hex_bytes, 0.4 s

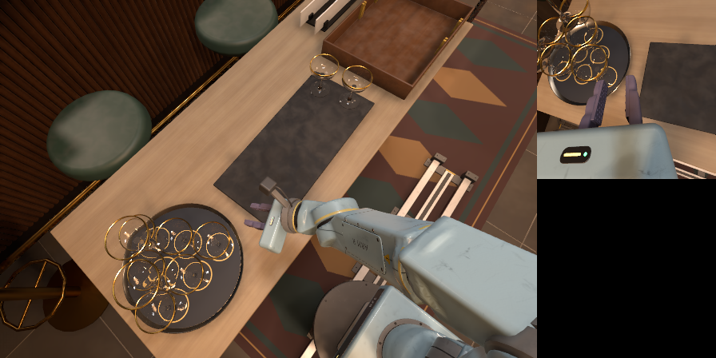R -58 560 155, -82 51 28, 33 1 94, 28. Base. Camera 731, -5 93 38, 100 5 0

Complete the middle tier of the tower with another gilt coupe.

714C9765B59080D9789DD800800800
